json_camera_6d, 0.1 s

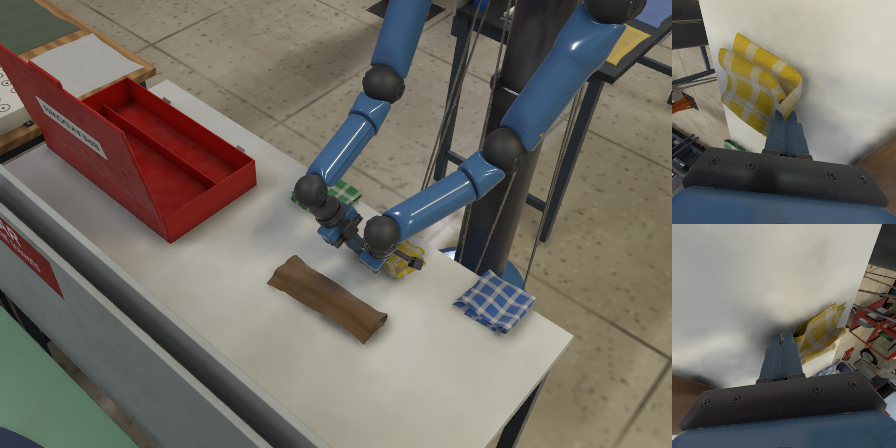R 59 61 1721, 52 60 61, 63 -75 21, 4. L 104 87 1689, 4 30 95, -63 75 -21, 5. Base. Camera 1305, 3 -69 -72
{"right": {"position": [0.059, 0.061, 1.721], "rotation": [-0.581, -0.279, 0.765, 0.630, -0.749, 0.205], "gripper": 0.004}, "left": {"position": [0.104, 0.087, 1.689], "rotation": [0.777, 0.591, -0.216, -0.628, 0.751, -0.206], "gripper": 0.005}, "base": [0.000, 0.000, 0.000]}

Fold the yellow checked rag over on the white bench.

{"right": {"position": [0.059, 0.061, 1.721], "rotation": [-0.580, -0.279, 0.765, 0.630, -0.749, 0.205], "gripper": 0.000}, "left": {"position": [0.104, 0.087, 1.689], "rotation": [0.778, 0.591, -0.216, -0.628, 0.751, -0.206], "gripper": 0.009}, "base": [0.000, 0.000, 0.000]}
